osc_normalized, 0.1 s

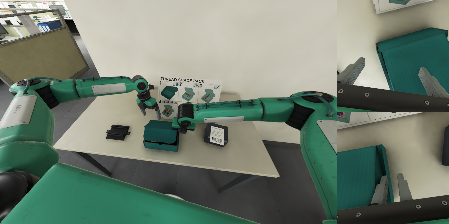R 513 32 104, 27 3 -96, 12 -99 0, 20. L 551 230 139, -10 -22 -97, -27 -93 24, 110. Base. Head 14 46. Camera 134 21 648, 67 17 -72, 24 -97 0

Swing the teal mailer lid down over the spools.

[0.000, 0.000, 0.000, 0.000, 0.000, 0.000, 0.63, 0.031, -0.122, -0.009, -0.061, 0.050, -0.078, -1.00, 0.000, 0.000, 0.000, 0.000, 0.000]
